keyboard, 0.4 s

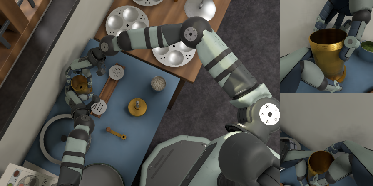R -210 1182 321, -14 79 -60, -97 1 24, 57, tips 12 -1 104, 20 67 106, 5 69 105, -9 34 55. L -207 1256 316, 30 74 60, 90 -1 -43, 64, tips 12 -1 105, 20 -77 106, 7 -77 105, -9 -36 46. Base. Camera 1272, 1 97 23, 100 -1 0

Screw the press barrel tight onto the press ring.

R> d2 f1 e39 x18 thumb 0 9 0 index 0 -2 0 middle 0 -5 -1 ring 0 0 -2 L> x15
